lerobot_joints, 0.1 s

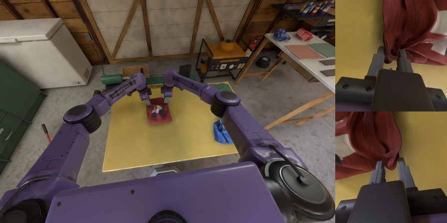R joints 74 11 92 48 -69 -88 -28, 626 -68 42, 0 14 -99, 100 -1 0, 28. L joints 75 10 88 46 -66 -85 -30, 626 60 40, 0 -14 -99, -100 1 0, 28. Torso joints 785. Base. Head -8 58. Camera 119 -10 687, 53 -7 -85, -14 -99 0
{"right_j1.pos": 73.8, "right_j2.pos": 11.0, "right_j3.pos": 91.9, "right_j4.pos": 47.8, "right_j5.pos": -69.1, "right_j6.pos": -87.6, "right_j7.pos": -27.8, "right_grip.pos": 30, "left_j1.pos": 75.2, "left_j2.pos": 9.6, "left_j3.pos": 88.3, "left_j4.pos": 46.3, "left_j5.pos": -66.2, "left_j6.pos": -85.5, "left_j7.pos": -29.6, "left_grip.pos": 30, "t1.pos": 785.4, "forward.pos": 0.0, "left.pos": 0.0, "turn_left.pos": 0.0, "pan.pos": -7.9, "tilt.pos": 57.9}

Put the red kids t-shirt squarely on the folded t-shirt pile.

{"right_j1.pos": 75.0, "right_j2.pos": 15.1, "right_j3.pos": 94.1, "right_j4.pos": 54.7, "right_j5.pos": -69.9, "right_j6.pos": -88.7, "right_j7.pos": -24.4, "right_grip.pos": 30, "left_j1.pos": 77.8, "left_j2.pos": 14.0, "left_j3.pos": 88.6, "left_j4.pos": 53.7, "left_j5.pos": -66.0, "left_j6.pos": -85.4, "left_j7.pos": -26.3, "left_grip.pos": 30, "t1.pos": 785.5, "forward.pos": 0.0, "left.pos": 0.0, "turn_left.pos": 0.0, "pan.pos": -8.0, "tilt.pos": 57.9}
